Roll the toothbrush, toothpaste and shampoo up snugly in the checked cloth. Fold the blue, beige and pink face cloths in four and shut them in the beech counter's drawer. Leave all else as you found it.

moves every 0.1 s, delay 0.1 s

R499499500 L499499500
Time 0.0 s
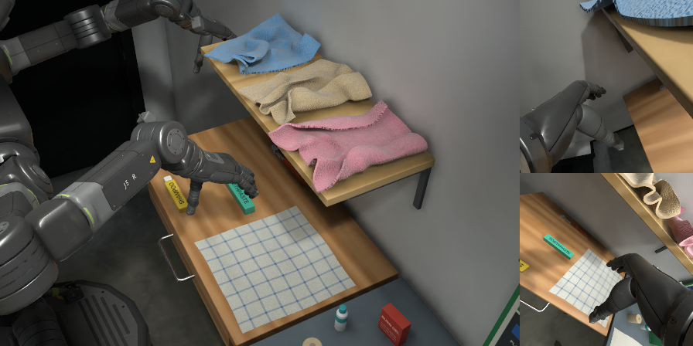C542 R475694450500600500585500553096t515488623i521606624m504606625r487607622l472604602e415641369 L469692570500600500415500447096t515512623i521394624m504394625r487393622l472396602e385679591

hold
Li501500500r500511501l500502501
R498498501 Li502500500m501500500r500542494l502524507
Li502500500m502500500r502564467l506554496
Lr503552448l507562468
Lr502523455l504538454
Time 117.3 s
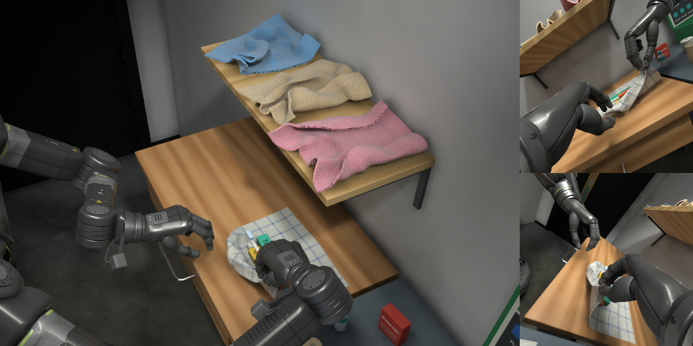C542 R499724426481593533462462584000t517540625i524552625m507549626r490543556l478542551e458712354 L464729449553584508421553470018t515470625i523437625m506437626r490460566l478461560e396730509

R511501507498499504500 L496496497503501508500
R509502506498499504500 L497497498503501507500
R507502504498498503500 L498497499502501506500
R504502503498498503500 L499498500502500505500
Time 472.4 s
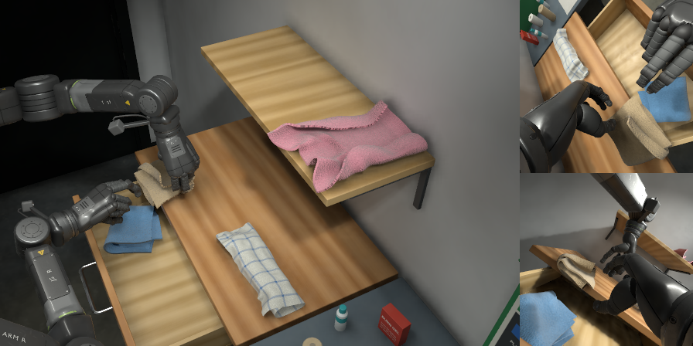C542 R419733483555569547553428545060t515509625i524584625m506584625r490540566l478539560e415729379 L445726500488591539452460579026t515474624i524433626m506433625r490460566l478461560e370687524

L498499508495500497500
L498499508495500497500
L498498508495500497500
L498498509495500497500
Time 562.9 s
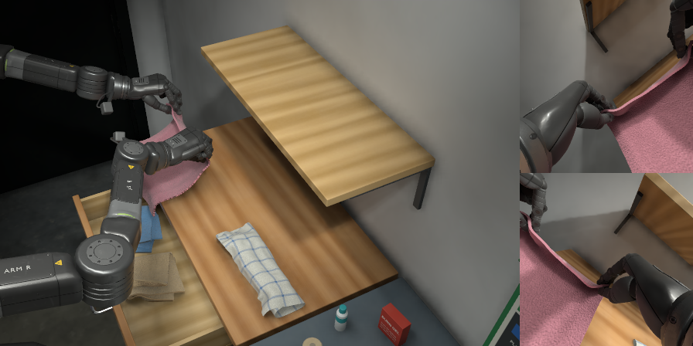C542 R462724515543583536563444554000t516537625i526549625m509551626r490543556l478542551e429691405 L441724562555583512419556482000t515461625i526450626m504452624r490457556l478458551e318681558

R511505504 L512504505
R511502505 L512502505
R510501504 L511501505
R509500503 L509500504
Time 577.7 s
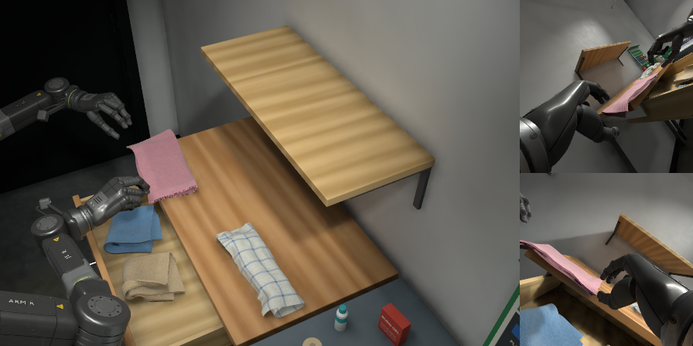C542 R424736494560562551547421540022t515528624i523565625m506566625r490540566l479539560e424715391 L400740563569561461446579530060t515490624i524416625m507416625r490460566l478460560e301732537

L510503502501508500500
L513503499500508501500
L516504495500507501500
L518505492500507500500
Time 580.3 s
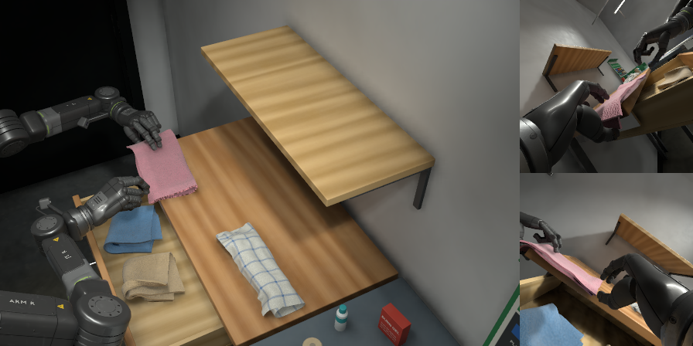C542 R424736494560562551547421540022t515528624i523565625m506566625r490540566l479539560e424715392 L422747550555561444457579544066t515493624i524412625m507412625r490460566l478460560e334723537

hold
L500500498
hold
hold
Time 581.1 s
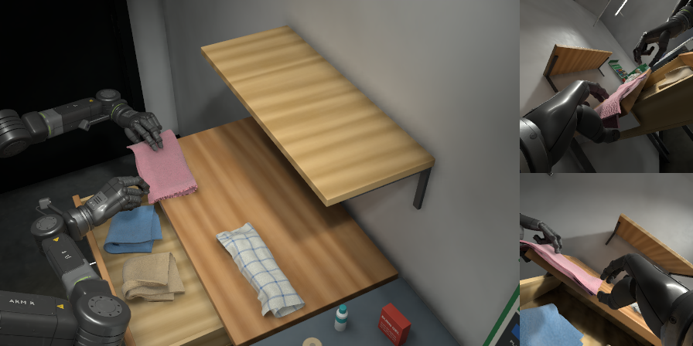C542 R424736494560562551547421540022t515528624i523565625m506566625r490540566l479539560e424715392 L423748549557559442459581542066t515494624i524413625m507412625r490460566l478460560e336723537

L500497498496500496500t500495500i500506500m500505500
L498497499t500495500i500505500m500505500
L497496501i500505500m500505500
L496496503t500496500i500505500m500505500
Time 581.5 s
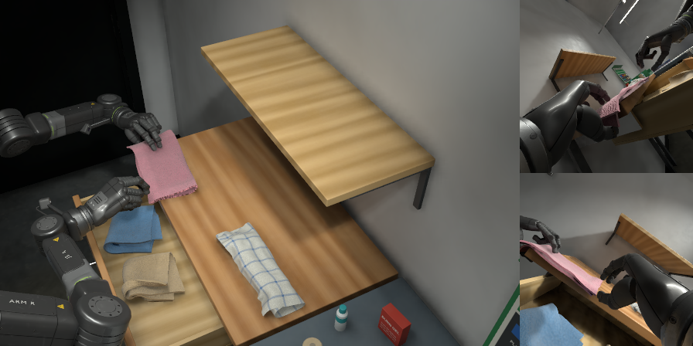C542 R424737494560562551547421540022t515528624i523565625m506566625r490540566l479539560e424715392 L423748549559553440463585538053t515487624i524420625m507418625r490460566l478460560e338722536

L495495503t500496500i500505500m500505500
L495495503t500496500i500505500m500505500
L496494502t500496500i500505500m500505500
L497494501t500496500i500504500m500505500
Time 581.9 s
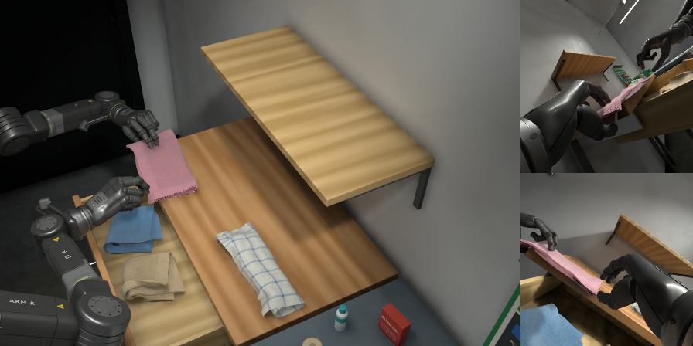C542 R424736494560562551547421540022t515528624i523565625m506566625r490540566l479539560e424715392 L421746551559554440463584538043t515483624i524426625m506425625r490460566l478460560e337721537

L496495501t500496500i500504500m500505500
L497495501t500496500i500504500m500505500
L497495501t500496500i500504500m500505500
L498494500501500500500t500496500i500504500m500505500
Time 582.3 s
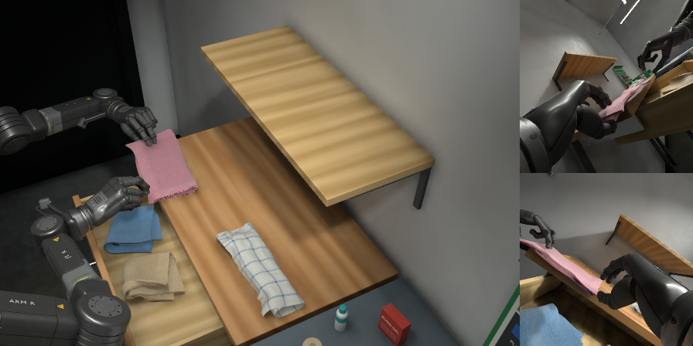C542 R424736494560562551547421540022t515528624i523565625m506566625r490540566l479539560e424715392 L420745552559554440463584538033t515478624i524431625m506431625r490460566l478460560e336721538

L498494499501500501500t500496500i500504500m500505500
L499495499502500502500t500496500i500504500m500505500
L499496499503500502500t500496500i500504500m500505500
L499496499502500502500t500495500i500504500m500505500
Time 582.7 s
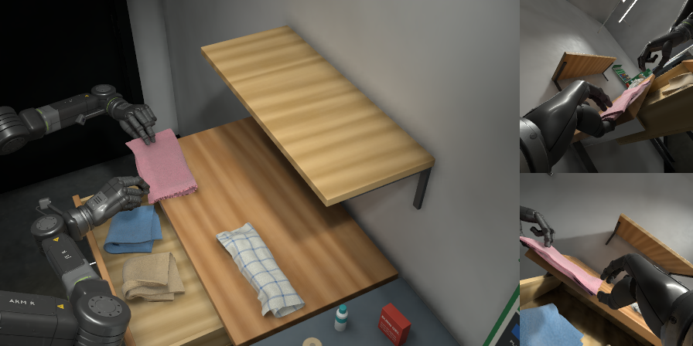C542 R424736494560562551547421540022t515528624i523565625m506566625r490540566l479539560e424715392 L420743553558556441461583540023t515474624i524436625m506437626r490460566l478460560e334722539

L499497499502500502500t500495500i500504500m500506500
L499497500502500502500t500495500i500505500m500506500
L498498500502500502500t500495500i500505500m500506500
L498497499502500502500t500495500i500505500m500506500
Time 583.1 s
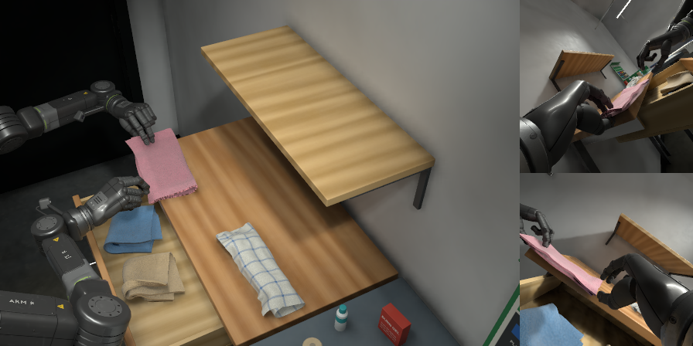C542 R424736494560562551547421540022t515528624i523565625m506566625r490540566l479539560e424715392 L419743553556559443459580543011t515468624i524441625m506443626r490460566l478460560e333722539

L499498499502500502500t500495500i500505500m500507499
Lt500494500i500505500m500508499
Lt500493499i500506499m500506498
L499499498t500496499i499507499m499503498
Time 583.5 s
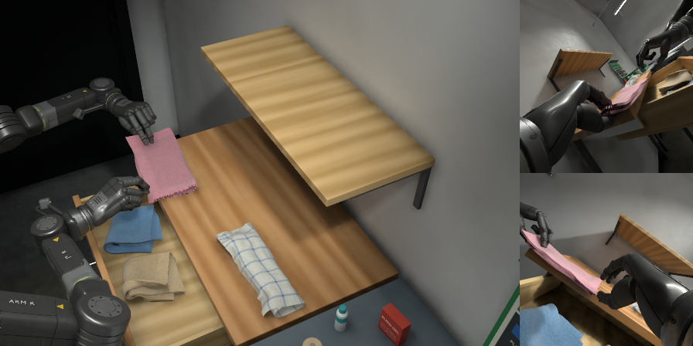C542 R424736494560562551547421540022t515528624i523565625m506566625r490540566l479539560e424715392 L419742553555562444457579544006t515467626i524445626m507446628r490460566l478460560e332721540

Li499507499
Lt500494499i499504499m499505498
Lt501488497i498504498m499508497r500500499l501500499
Lt501483495i498505497m499510496r500500497l500500497
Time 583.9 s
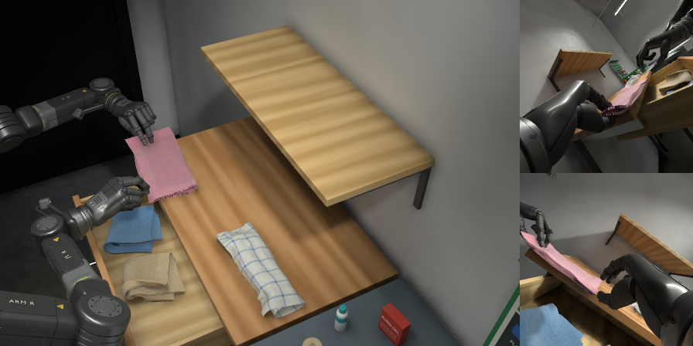C542 R424736494560562551547421540022t515528624i523565625m506566625r490540566l479539560e424715392 L419742553555562444457579544006t515468626i524448626m507446627r490460566l478460560e332722540

Lt502479494i498507497m499511495l501500497
Lm499511495r500500497
Li498507497r500500497l501499498
Ll501500498
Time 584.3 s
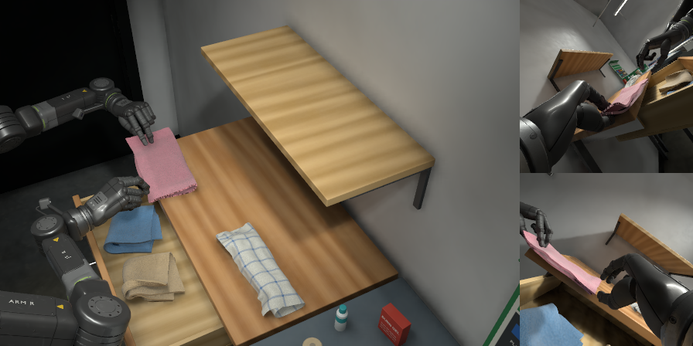C542 R424737494560562551547421540022t515528624i523565625m506566625r490540566l479539560e424715392 L419742553555561444457579544004t515467626i524449626m507447627r490460563l479460557e332722540

Lr500500497l500500498
L499498499502500501500t502479494i498508497r500500497l500500498
R499499498 L500495498503500501500l500500498
R499498497 L500491498504500502500m499512495r500499497l500499498
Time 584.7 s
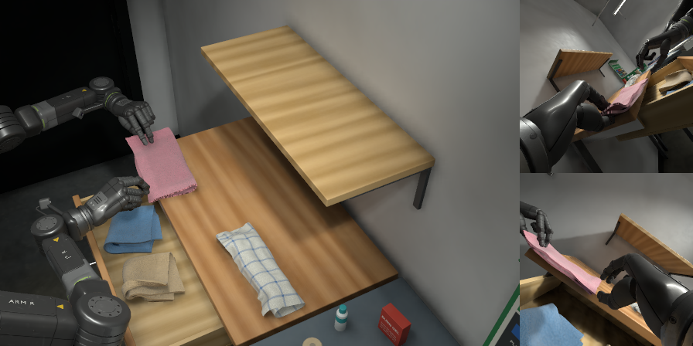C542 R424737494560562551547421540022t515528624i523565625m506566625r490540566l479539560e424715392 L419742553555563445457578545004t515467626i524449626m507447627r490460559l479460554e331722540

R499498496 L500487497505500502500m499512494l500499498
R499497495499499500500 L500483495507500503500
R499498494 L501481494509500503500i498508497m497512494r500499499l500499499
R499498494500499501500 L502481493509500503500t501478493
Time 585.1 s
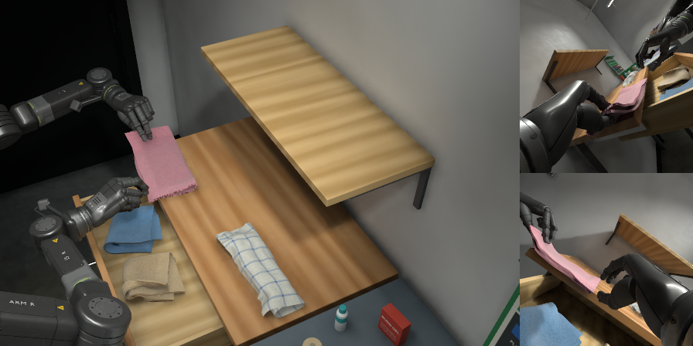C542 R423736492559562551547422541022t515528624i523565625m506566625r490540566l479539560e424714391 L419737552552569450454572552004t515467626i524449626m508448627r490459557l478459552e328722541

R498498494 L502482492509500504500r500498499
R498497494 L502483493509500504500t502478493
R498497494500499500500 L502484492509500503500m501511494
R499498495 L503485491509500503500
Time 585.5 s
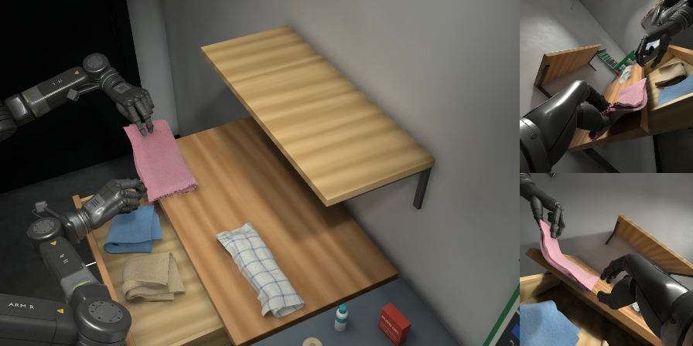C542 R423736490558563552547422541022t515528624i523565625m506566625r490540566l479539560e425714388 L420730550548578460450562561004t514468626i524449626m505449627r490458556l478458551e325719544

R499498495500499500500 L504485489509500503500i498508497
R498497494 L504486488509500503500
R498497494499499500500 L503487487509500504500
R499498494 L504488487509500504500
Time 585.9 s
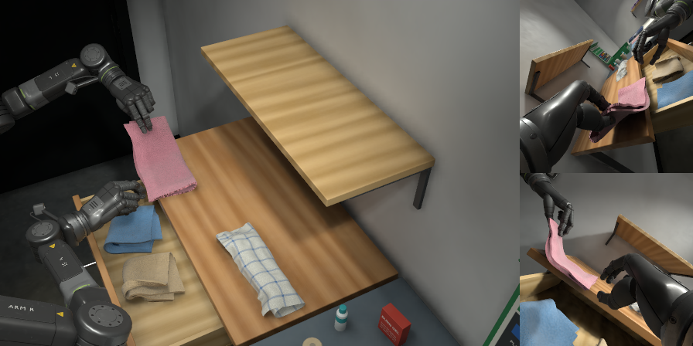C542 R422735488558563552546422542022t515528624i523565625m506566625r490540566l479539560e425714386 L422725546544585471447550568004t515468626i524450626m508449627r490457556l478458551e324716546

R499498495500499500500 L504489487509500503500
R498498495500499501500 L504492487509500503500
R498497494e502496497 L504492487509500504500
R499497494500499500500e503495497 L504492487509500504500
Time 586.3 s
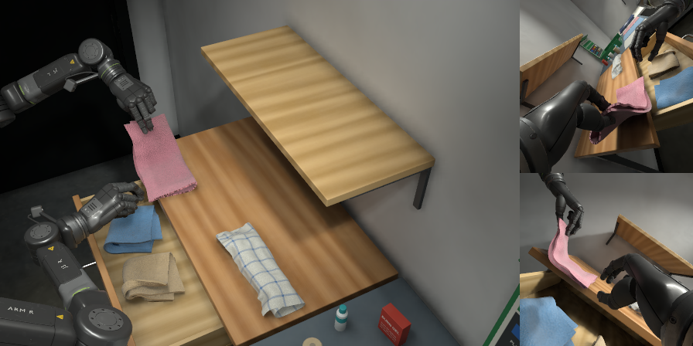C542 R422735486556564552547423544022t515528624i523565625m506566625r490540566l479539560e426713384 L424722541539590483445538574004t515468626i524450626m508449627r490457556l478458551e325713548

R499498495 L504492487509500503500
R498498495 L504494486509500503500
R498497494500499501500 L504494486509500504500
R498498494 L504495487509500504500
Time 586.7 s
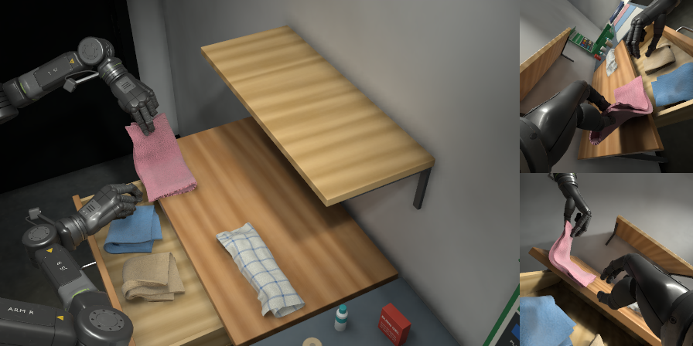C542 R421734485556564553546423544022t515528624i523565625m506566625r490540566l479539560e427712383 L425720537534594496443525578004t515468626i524450625m508450627r490457556l478458551e327710549

R499498494500499500500 L505496487509500503500
R499498495 L504498486509500504500
R499498495499499500500 L504499486509500504500
R498498494 L504498486510500504500
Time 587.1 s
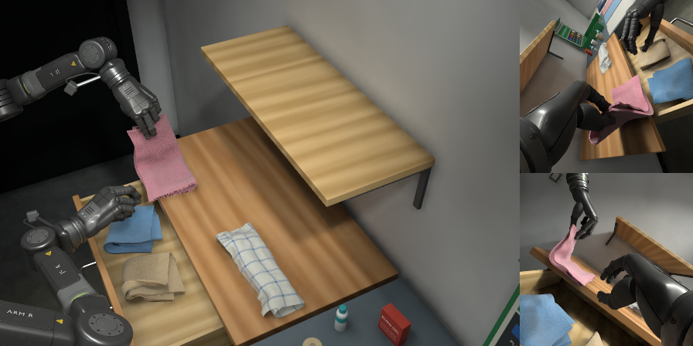C542 R421733483555564553546423545022t515528624i523565625m506566625r490540566l479539560e427711380 L427719532528596508442510580004t515469626i524450625m508450627r490457556l478458551e331707549

R498498494500499501500 L504499486510500504500
R498498495 L505499486509500503500
R499498495500499500500 L505500486509500503500
R498497494 L504500487509500504500
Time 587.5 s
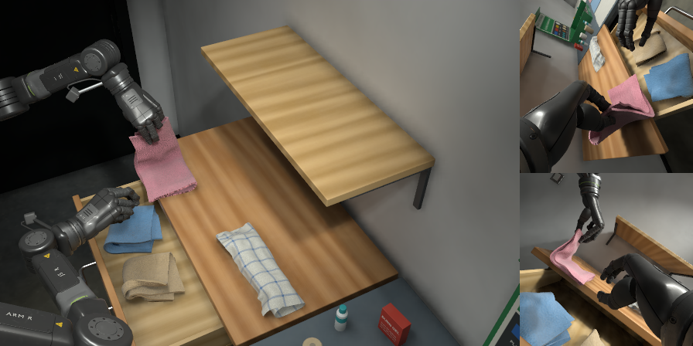C542 R420733481553565554546424546022t515528624i523565625m506566625r490540566l479539560e427711378 L429719527524595522441496581004t515469626i524450625m508450626r490457556l478458551e337704547

R498497494500499500500 L504500486509501504500
R498498495 L504500486509500504500
R499498495500499501500 L504501486509500503500
R499498495 L505502486509500503500
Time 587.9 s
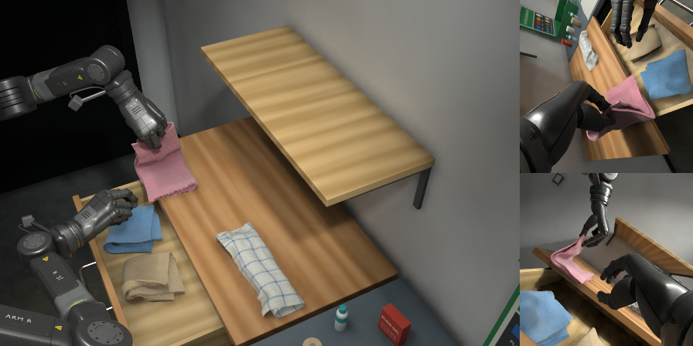C542 R420733479553565554545424547022t515528624i523565625m506566625r490540566l479539560e428710376 L431720522518592534442482579004t515469626i524451625m508450626r490457556l478458551e343702545

R498497495499499500500 L505503485509500504500
R498498495 L504505485509500504500
R498498495500499500500 L504506486509500504500
R498498495e501495496 L504506486509500504500
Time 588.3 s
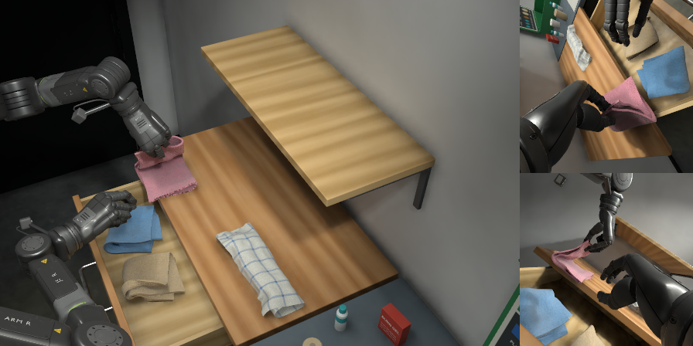C542 R419732477552566554545425548022t515528624i523565625m506566625r490540566l479539560e428709374 L433722517513588546444468576004t515469626i524451625m508451626r490457556l478458551e349700542

R498497495 L505506486509500503500
R498497495500499500500 L504507487509500503500
R498498495499499501500 L504509488509500504500
R498498495 L504509489509500504500
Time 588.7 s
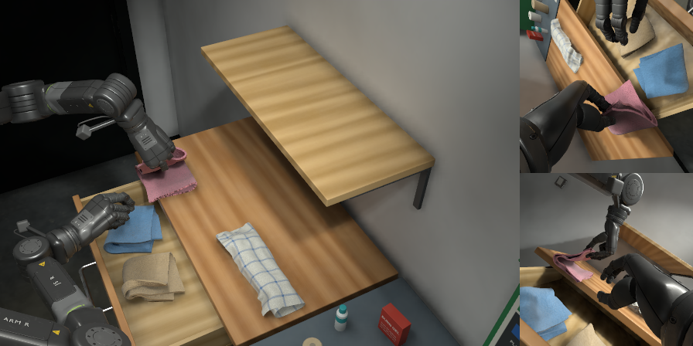C542 R418731475551566555545425549022t515528624i523565625m506566625r490540566l479539560e428708372 L435725511508581558446455571004t515469627i524451625m508451626r490457556l478458551e356698537

R498498495500499500500 L503510489509500503500
R498498496 L502509491508500503500
R499498497 L502508492506501502500
R499498498 L501505495504500501500
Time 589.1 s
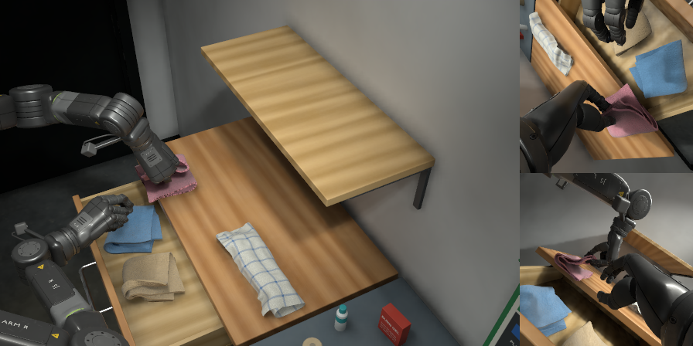C542 R418731473550567555545425550022t515528624i523565625m506566625r490540566l479539560e428707370 L436729508504574567448444565004t515469627i524451625m508451626r490457556l478458551e361698532

R499498498 L500504497503500501500
hold
hold
hold
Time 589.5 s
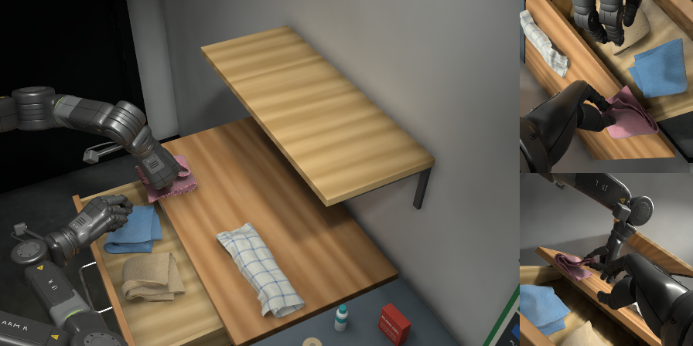C542 R418731472550567555545425550022t515528624i523565625m506566625r490540566l479539560e428707369 L437731507504571570449441563004t515469627i524451625m508451626r490457556l478458551e363698530

hold
hold
R498500501 L499499500
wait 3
L499501500501500501500
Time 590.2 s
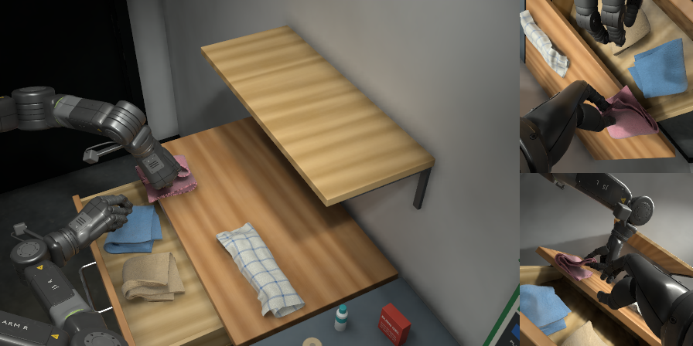C542 R418731473550567555545425550022t515528624i523565625m506566625r490540566l479539560e428707370 L437731507504571570449441563004t515470627i524451625m508451626r490457556l478458551e363698530

L500502500
L501504499502500501500
L501506499503500501500
L501507499504500502500
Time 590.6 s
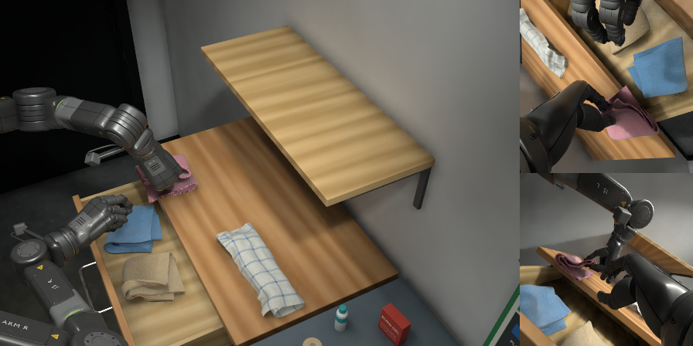C542 R418731473550567555545425550022t515528624i523565625m506566625r490540566l479539560e428707370 L437733507503570571450439562004t515470627i524451625m508451626r490457556l478458551e363698529

L501506499504500502500
L501504499503500501500
L500503500502500500500
L500501500501500500500
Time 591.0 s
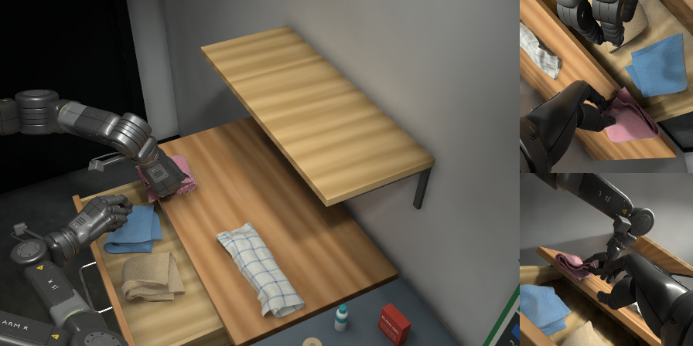C542 R418731473550567555545425550022t515528624i523565625m506566625r490540566l479539560e428707370 L438735507501566575451435558004t515470627i524451625m508451626r490457556l478458551e365699527

hold
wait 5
Lt501478494i499504499m498506497
Lt500488496i501493501m499496499r500501502l501501503
Lt500500498i501486501m499485500r500502507l501503505
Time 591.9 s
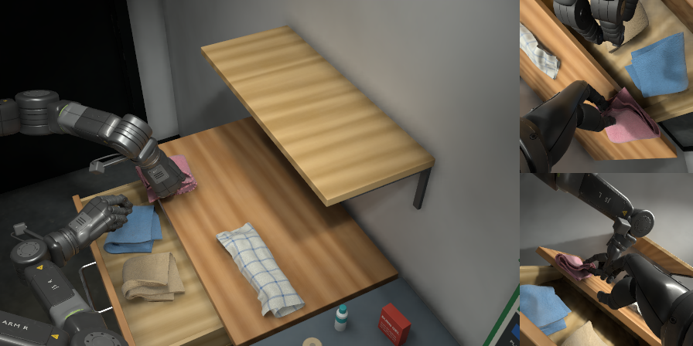C542 R418731473550567555545425550022t515528624i523565625m506566625r490540566l479539560e428707370 L438735507501566575451435558004t515470627i524451625m507451626r490457556l478458551e365699527

Lt499505498i499488499m499483500r500502509l500502504
Lt499509499i499485499m499485500
Lt499506499i499492499m500493499l500500502
Lt500502500i500496500m500498500r500500502
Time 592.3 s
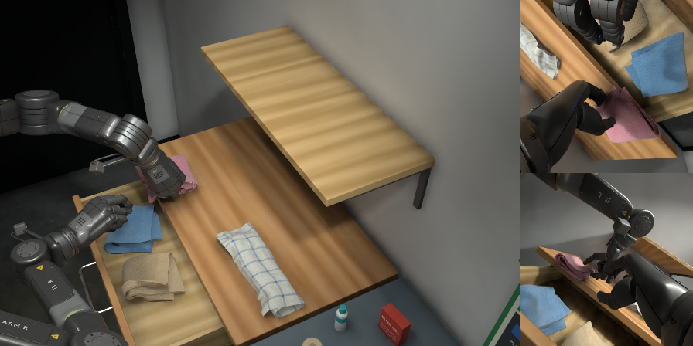C542 R418731473550567555545425550022t515528624i523565625m506566625r490540566l479539560e428707370 L438735507501566575451435558022t515472624i524436625m506434626r490460565l478461556e365699527

hold
Ll500500502
hold
L499498499
Ll501500501
L499498499
L499498499
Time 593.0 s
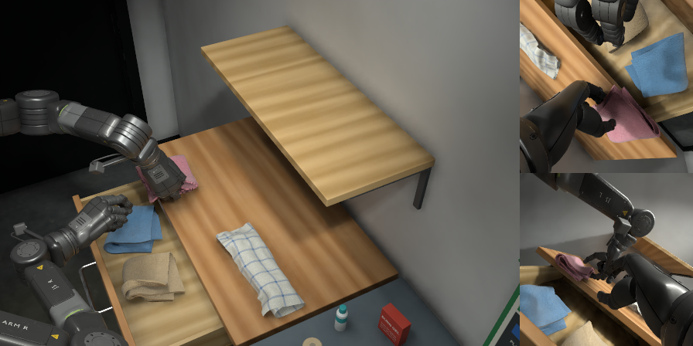C542 R418731473550567555545425550022t515528624i523565625m506566625r490540566l479539560e428707370 L438735506501566575451435558027t515474624i524432625m506432626r490460566l479461559e365699527

L500498498
L500498498
L501498496499500500500
L502497493498500499500
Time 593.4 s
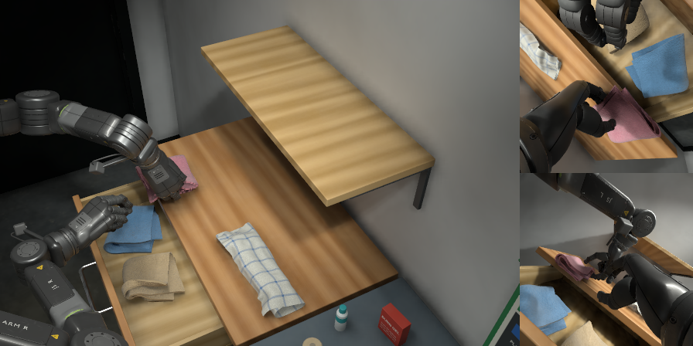C542 R418731473550567555545425550022t515528624i523565625m506566625r490540566l479539560e428707370 L438735506501566575451435558027t515474624i524432625m506432626r490460567l479461559e366698526

L503497491498500499500
L504497490498500499500
L504497490497500499500
L503496490497500498500
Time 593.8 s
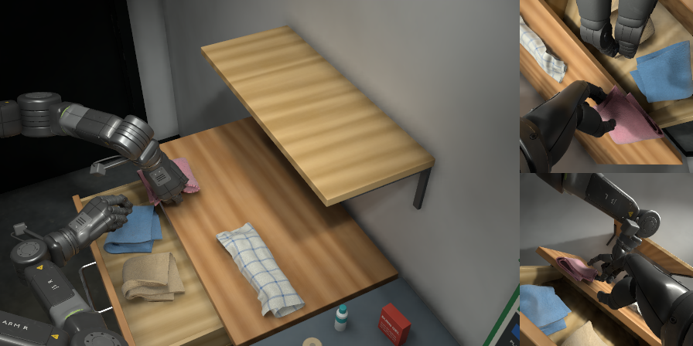C542 R418731473550567555545425550022t515528624i523565625m506566625r490540566l479539560e428707370 L440734502502568573451437560027t515474624i524432625m506432626r490460567l479461559e367698524

L501495491496500498500
L500494493495500498500
L500492494494500498500
L500489495493500497500
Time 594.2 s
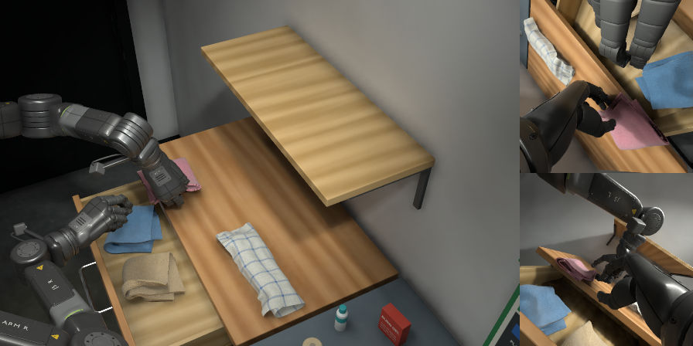C542 R418731473550567555545425550022t515528624i523565625m506566625r490540566l479539560e428707370 L441733498504573568449443564027t515474624i524432625m506432626r490460567l479461559e368699523

L499486496491500496500
L498484497489500495500
L498485498490500496500
L499489498493500497500
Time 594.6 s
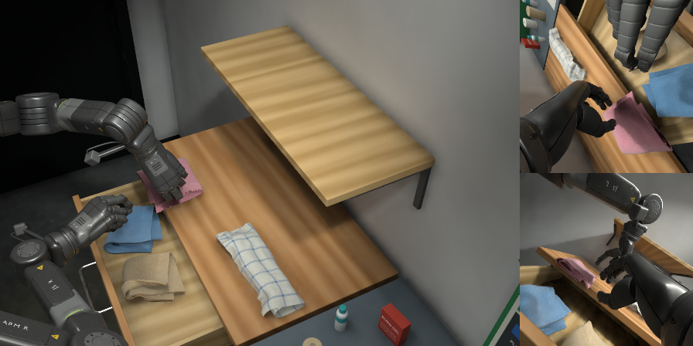C542 R418731473550567555545425550022t515528624i523565625m506566625r490540566l479539560e428707370 L441727496508581558446455571027t515474624i524432625m506432626r490460567l479461559e366699526

L499493499496500498500
hold
hold
hold
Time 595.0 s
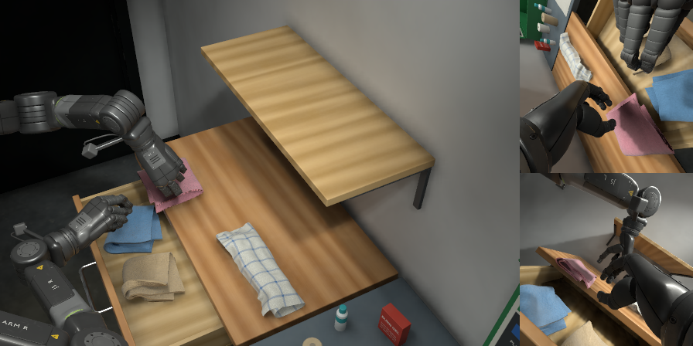C542 R418731473550567555545425550022t515528624i523565625m506566625r490540566l479539560e428707370 L442725495510584553445460573027t515474624i524432625m506432626r490460567l479461559e365699527

Rt500494500i500506500m500506500 L498499500498499500500t500505500i500495500m500495500
Rt500488500i500512500m500511500 L498498501497498501500t500511500i500489500m500489500
Rt500484500i500515500m500515500 L497497503495497502500t500511500i500489500m500489500
Ri500511500 L497497504493496502500
Rt500494500 L496497506490495503500
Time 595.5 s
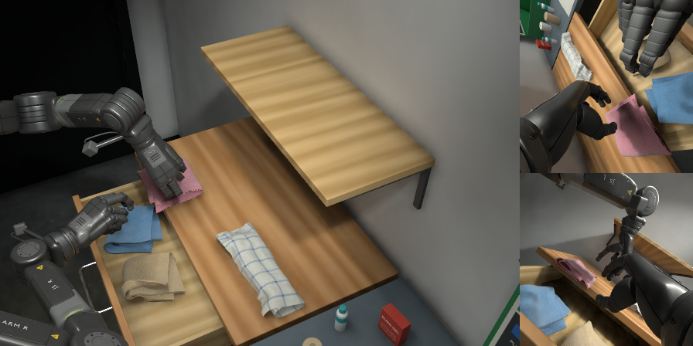C542 R418731473550567555545425550043t515518624i524576625m506576625r490540566l479539560e428707370 L441725496508586550444463574044t515482625i524423625m506423626r490460567l479461559e364699528

L494496507488495503500
L493495508487495503500
L493495509487495503500
L494495509488495502500
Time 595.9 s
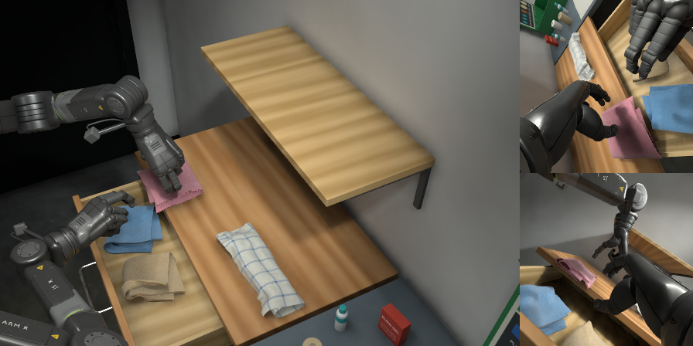C542 R418731473550567555545425550055t515512624i524581625m506582625r490540566l479539560e428707370 L439724498501594535440472575050t515485624i524421625m506421626r490460567l479461559e362701530

L493496509489495501500
L492496509489496500500
L492496510489497499500
R500499500 L492496511489497499500
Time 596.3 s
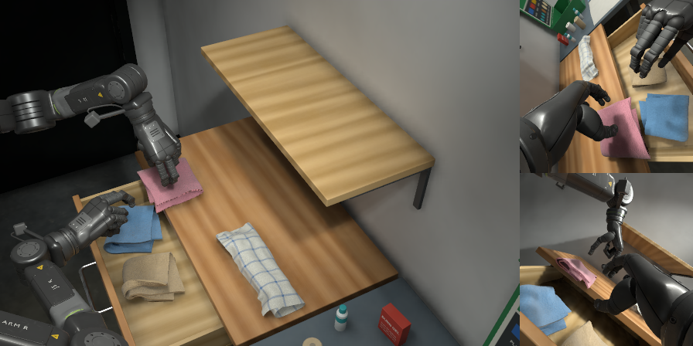C542 R418731473550567555545425550055t515512624i524581625m506582625r490540566l479539560e428707370 L436723501497598518435484574050t515485624i524421625m506420626r490460567l479461559e357703533

L492495510490498498500
L492496510491499497500
L491496510492500496500
L491496511492500496500
